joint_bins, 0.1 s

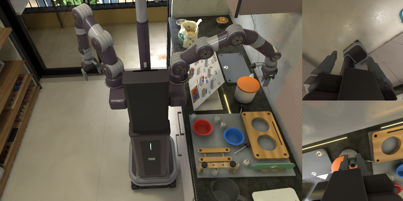R joints 91 51 0 76 -1 47 4, 51 -721 181, -1 -11 -99, -100 7 0, 26. L joints 45 15 21 132 0 12 -6, 239 368 144, 0 0 -100, 64 -77 0, 94. Torso joints 790. Base. Camera -949 -28 1260, 64 1 -77, -4 -100 -4

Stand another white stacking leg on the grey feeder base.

121 136 127 118 129 129 129 1 128 128 128 128 128 128 128 255 128 128 128 128
